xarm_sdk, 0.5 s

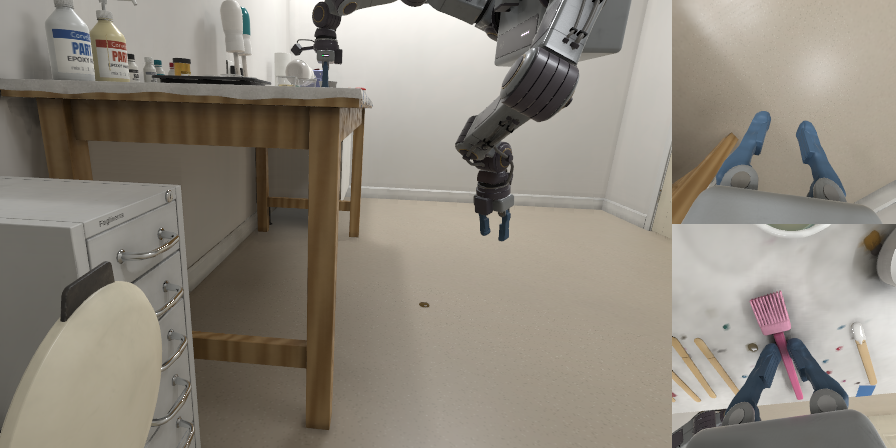R 521 -168 819, 0 0 -100, 9 -100 0, 8. L 96 109 506, -20 -17 -97, -64 77 0, 30. Base. Camera 383 1015 765, 8 -96 -28, -100 -9 3
right.set_servo_cartesian([521.2, -167.9, 819.5, 179.9, 0.0, 5.4])
right.set_gripper_position(100)
left.set_servo_cartesian([96.1, 109.0, 506.1, -179.8, -15.2, -140.4])
left.set_gripper_position(353)
base.move(0.0, 0.0, 0.0)

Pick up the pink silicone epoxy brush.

right.set_servo_cartesian([496.8, -170.5, 866.6, 179.9, -0.1, 5.4])
right.set_gripper_position(0)
left.set_servo_cartesian([94.7, 99.0, 500.2, -177.0, -21.7, -132.0])
left.set_gripper_position(165)
